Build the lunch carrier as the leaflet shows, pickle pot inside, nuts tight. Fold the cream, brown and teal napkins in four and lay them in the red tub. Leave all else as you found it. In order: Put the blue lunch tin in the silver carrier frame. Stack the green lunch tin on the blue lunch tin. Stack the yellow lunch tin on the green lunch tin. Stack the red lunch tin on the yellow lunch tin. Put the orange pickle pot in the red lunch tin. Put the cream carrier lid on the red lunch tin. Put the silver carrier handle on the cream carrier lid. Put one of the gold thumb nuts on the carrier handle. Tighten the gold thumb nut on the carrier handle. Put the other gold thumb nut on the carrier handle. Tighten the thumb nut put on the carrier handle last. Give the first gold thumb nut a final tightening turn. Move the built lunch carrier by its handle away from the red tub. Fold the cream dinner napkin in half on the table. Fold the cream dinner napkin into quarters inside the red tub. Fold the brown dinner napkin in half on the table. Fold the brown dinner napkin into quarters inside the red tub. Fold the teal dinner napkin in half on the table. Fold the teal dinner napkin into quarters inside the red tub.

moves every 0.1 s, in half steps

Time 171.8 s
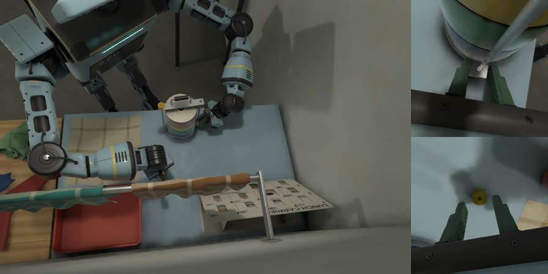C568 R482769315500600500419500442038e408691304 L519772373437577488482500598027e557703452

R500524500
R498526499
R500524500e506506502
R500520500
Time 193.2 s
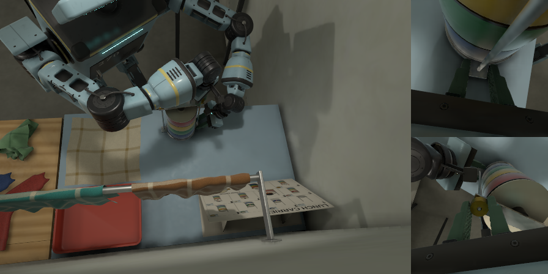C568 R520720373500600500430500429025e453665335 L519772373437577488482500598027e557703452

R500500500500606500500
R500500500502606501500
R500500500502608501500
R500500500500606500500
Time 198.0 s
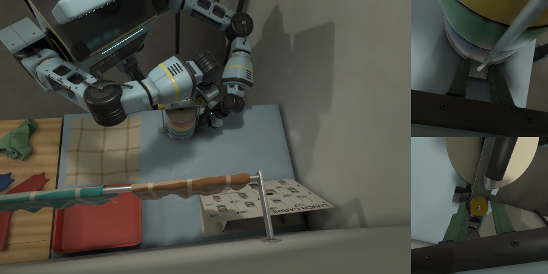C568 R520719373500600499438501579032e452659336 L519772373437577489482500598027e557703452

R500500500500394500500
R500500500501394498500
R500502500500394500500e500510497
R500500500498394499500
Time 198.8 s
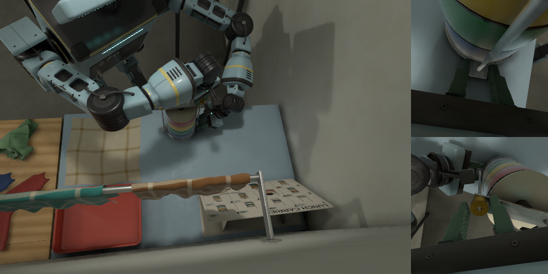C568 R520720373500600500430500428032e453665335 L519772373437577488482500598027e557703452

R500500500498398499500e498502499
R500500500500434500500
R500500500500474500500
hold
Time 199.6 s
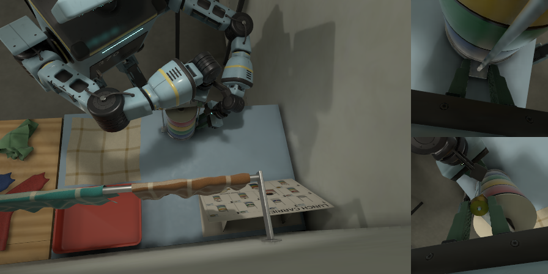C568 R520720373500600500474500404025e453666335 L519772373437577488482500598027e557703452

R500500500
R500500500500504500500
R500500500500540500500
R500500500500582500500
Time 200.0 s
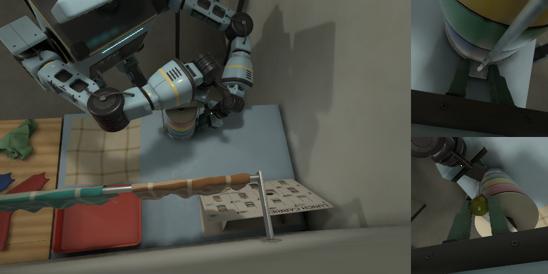C568 R520720373500600500462500408025e453666335 L519772373437577488482500598027e557703452

R500500500502602501500
R500500500502606501500
R500500500502608501500
R500500500502608501500
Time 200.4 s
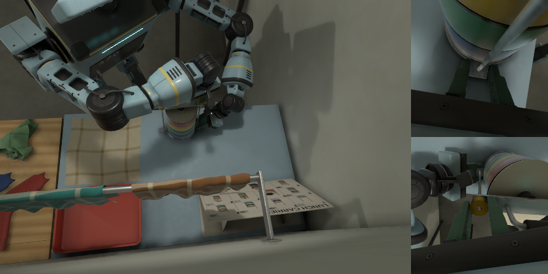C568 R520720373500600500408500462025e453664335 L519772373437577488482500598027e557703452

R500500500502606501500
R500500500500606500500e498480506
R500500500499608502500
R500500500500606503500
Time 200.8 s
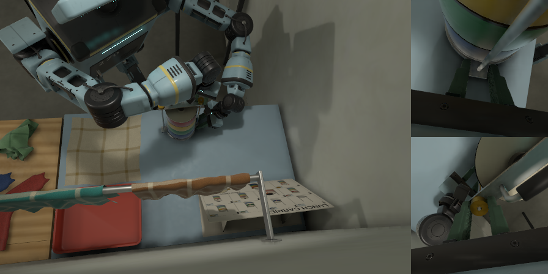C568 R520720373500600499408501540025e452661336 L519772373437577488482500598027e557703452

R500500500502606501500
R500498500502606501500
R500498500502606501500
R499498502502608501500
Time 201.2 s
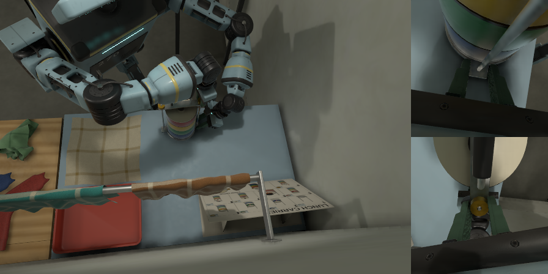C568 R520720373500600500465500594025e452658337 L519772373437577488482500598027e557703452

R499498502502608501500
R499498502502606501500e495474509
R499498502502606501500
R499498502502606501500
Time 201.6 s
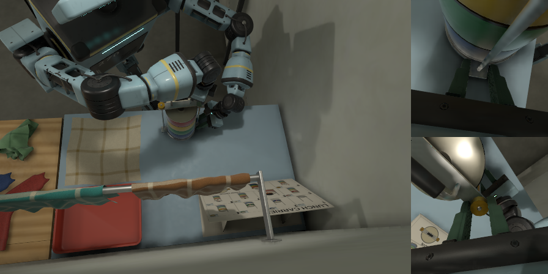C568 R520720373500600499544500590025e452653339 L519772373437577489482500598027e557703452

R500498503502606501500
R500498503502606501500
R500498503502606501500
R500498503502606501500
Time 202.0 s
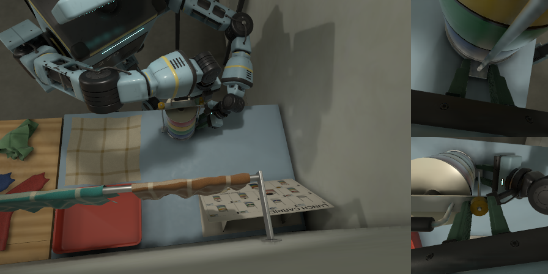C568 R520720373500600499595500531025e451649341 L519772373437577489482500598027e557703452

R500498503502608501500
R500498503502608501500
R500500500500608500500
R500500500500602500500e500474523
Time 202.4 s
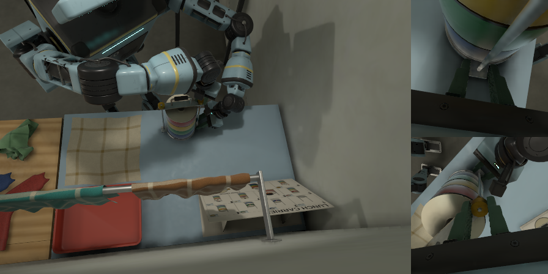C568 R520720373500600500588499452023e451644344 L519772373437577488482500598027e557703452

R500500500502566501500
R500498500502524501500
hold
hold
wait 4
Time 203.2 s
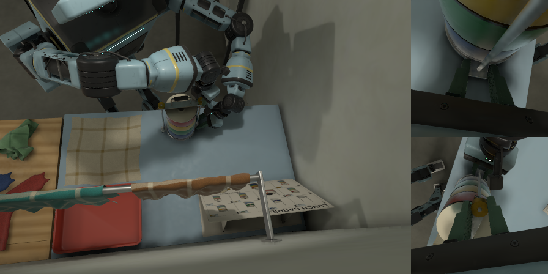C568 R520720373500600500570499429023e451642346 L519772373437577489482500598027e557703452

R499496502500500500510
R499496502500500500509
hold
hold
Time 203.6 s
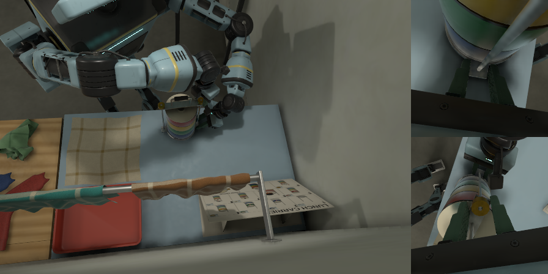C568 R520719373501600499570499429032e451642347 L519772373437577489482500598027e557703452

R500502500500480500500
R498502499500438500500
R498500499500406500500
R500500500500394500500
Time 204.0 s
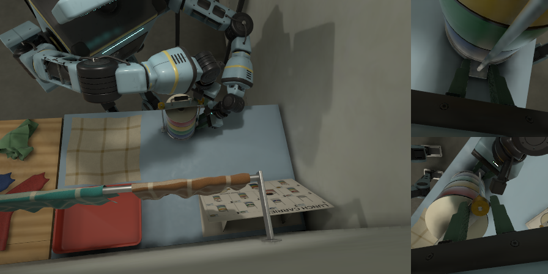C568 R520719373500600500593500462032e451645344 L519772373437577488482500598027e557703452

R500500500498394499500
R500500500498394499500
R500500500498394499500e502518488
R500500500498392499500
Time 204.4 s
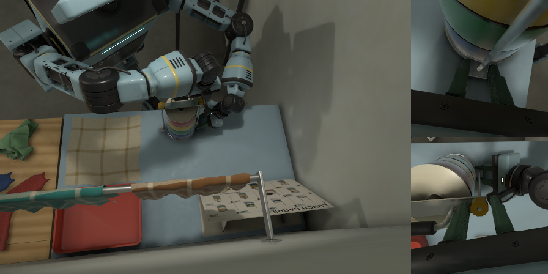C568 R520719373500600500591500541032e451650340 L519772373437577488482500598027e557703452

R500500500498394499500
R498502499500394500500
R500500500500394500500
R500500500498394499500e501516493
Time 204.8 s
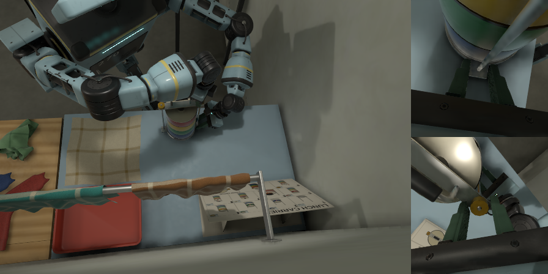C568 R520719373500600500534500594032e452655338 L519772373437577488482500598027e557703452

R500500500498394499500
R500500500500392500500
R501498498500394500500
R500500500498394499500e499512494
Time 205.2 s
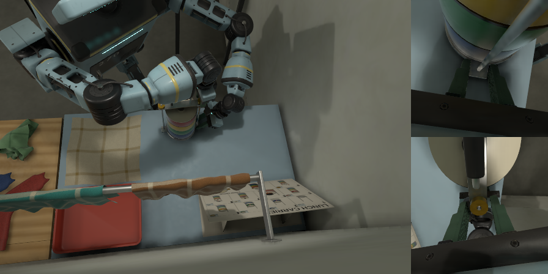C568 R520719373500600500455500589032e452659337 L519772373437577488482500598027e557703452

R500500500500394497500
R499502502500394500500
R500500500500394500500
R500500500500392500500e501508498
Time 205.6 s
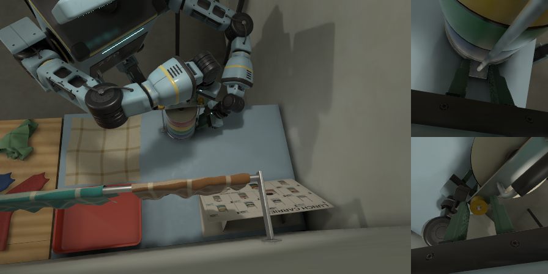C568 R520719373500600500405500530032e453662336 L519772373437577488482500598027e557703452

R500500500498394499500
R500500500498394499500
R500502500500392500500
R500500500500394500500
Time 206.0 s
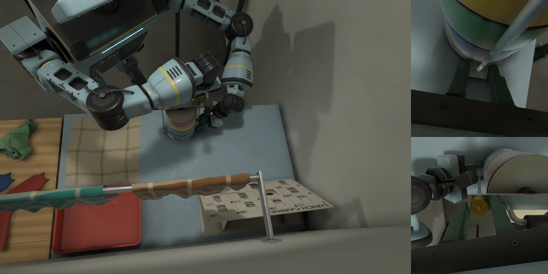C568 R520719373500600500412500452032e453664335 L519772373437577488482500598027e557703452

R500500500498394499500
R500500500498394499500
R500500500500414500500
R500500500500456500500
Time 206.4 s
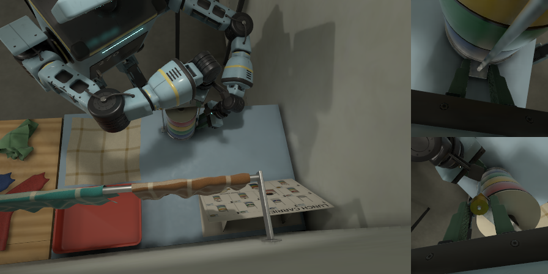C568 R520719373500600499462500407032e453667335 L519772373437577488482500598027e557703452

hold
R500500500500498500500
R500500500500500500480
hold
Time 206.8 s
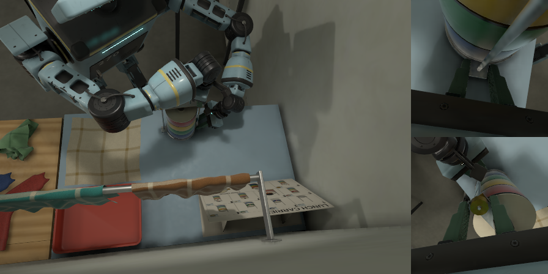C568 R520719373500600500474500403030e453667335 L519772373437577488482500598027e557703452

hold
hold
R500500500500506500500
R500500500500540500500e497488500
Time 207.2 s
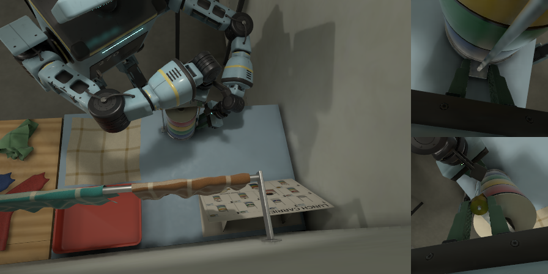C568 R520719373500600500472500404025e453667335 L519772373437577488482500598027e557703452

R500500500502582501500
R500500500502602501500
R500500500500606500500
R500500500500606500500
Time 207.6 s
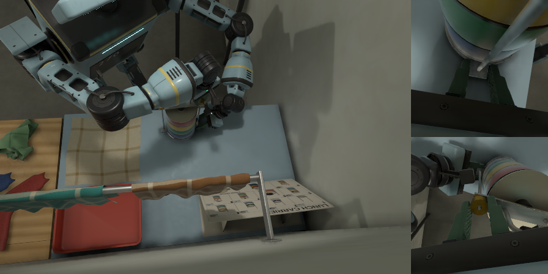C568 R520719373500600500417500444025e453665335 L519772373437577488482500598027e557703452

R500500500502606501500
R500500500502606501500
R500500500502608501500
R500500500502608501500e496478505
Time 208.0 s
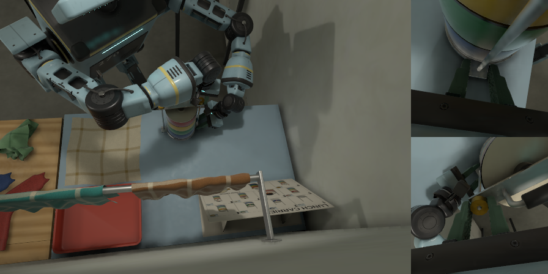C568 R520719373501600500402501521025e452663335 L519772373437577488482500598027e557703452

R500500500502606501500
R500500500500606503500
R499500502500608503500
R499500502502610501500
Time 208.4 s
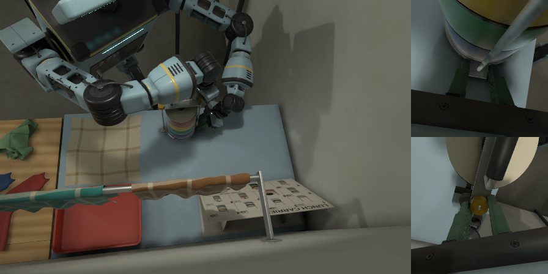C568 R520719373500600500447500585025e452658337 L519772373437577488482500598027e557703452

R499498502500608500500
R499498502502606501500
R499498502502608501500
R499498502502608501500
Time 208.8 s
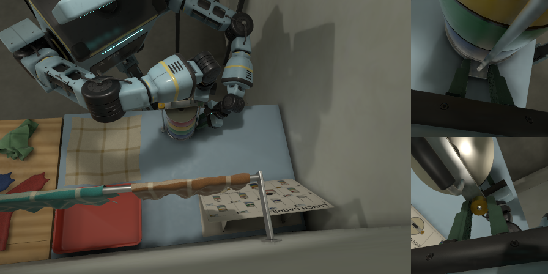C568 R520719373500600500524500597025e452655338 L519772373437577488482500598027e557703452

R500498503502608501500
R502500501502608501500
R502500501502610501500
R502500501502608501500e498472516
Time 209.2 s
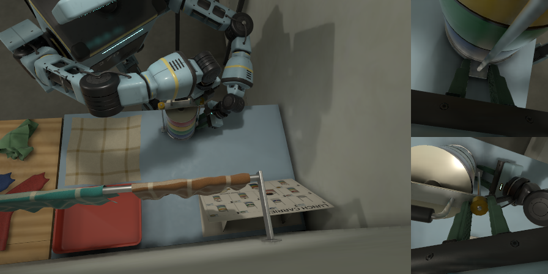C568 R520719373500600500587500550025e451651340 L519772373437577488482500598027e557703452

R502500501500608500500
R502500501500608500500
R502500501502608501500
R500500500502608501500
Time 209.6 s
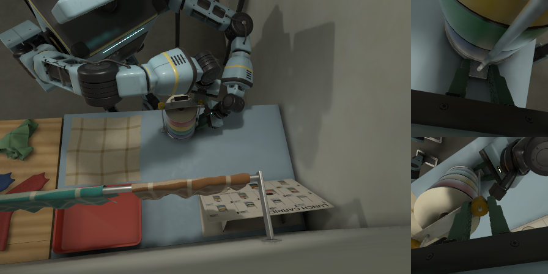C568 R520719373500600500596500472025e451646344 L519772373437577488482500598027e557703452

R500500500502604501500
R498500499500568500500
R497500500500526500500
hold
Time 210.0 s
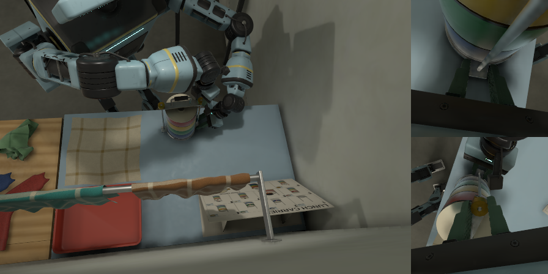C568 R520719373501600500570499429024e451642346 L519772373437577488482500598027e557703452

R499500502
R499500502500498500508
hold
hold
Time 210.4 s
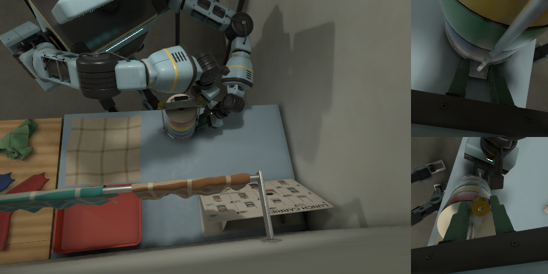C568 R520719373501600500570499429032e451642346 L519772373437577488482500598027e557703452

hold
R500500500500494500500
R500500500500460500500
R500500500500420500500
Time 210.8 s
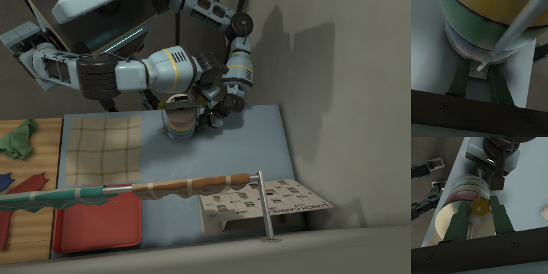C568 R520719373501600500574499433032e451643345 L519772373437577488482500598027e557703452

R501498498500402500500
R500500497498398499500
R500500500498396499500
R499500502498396499500
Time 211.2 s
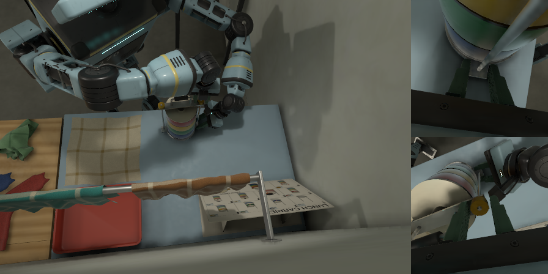C568 R520719373500600500600500500032e451649341 L519772373437577488482500598027e557703452

R500500500498396499500
R500500500498400499500
R500500500500436500500e500504497
hold
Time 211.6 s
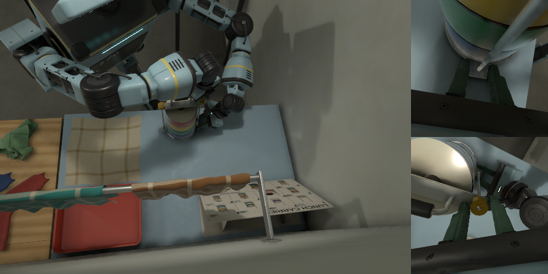C568 R520719373500600500572500569032e451652339 L519772373437577488482500598027e557703452

R500500500500496500500
hold
hold
R499500502500502500480
